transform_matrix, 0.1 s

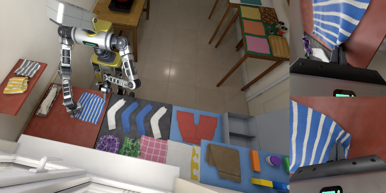R 510 -91 794, 3 -5 -100, 62 -79 5, 2. L 337 90 802, 72 -1 -69, -69 2 -72, 3. Base. Camera 776 557 1980, -43 -9 -90, -25 97 2
right matrix: 0.786 0.617 0.028 0.510 0.618 -0.785 -0.048 -0.091 -0.008 0.055 -0.998 0.794; gripper: 0.002
left matrix: -0.019 -0.695 0.719 0.337 -1.000 0.015 -0.012 0.090 -0.003 -0.719 -0.695 0.802; gripper: 0.003
base: 0.000 0.000 0.000

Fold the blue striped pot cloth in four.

right matrix: 0.787 0.607 0.107 0.507 0.617 -0.773 -0.148 -0.089 -0.007 0.182 -0.983 0.802; gripper: 0.003
left matrix: -0.019 -0.694 0.720 0.337 -1.000 0.015 -0.012 0.089 -0.003 -0.720 -0.694 0.802; gripper: 0.000
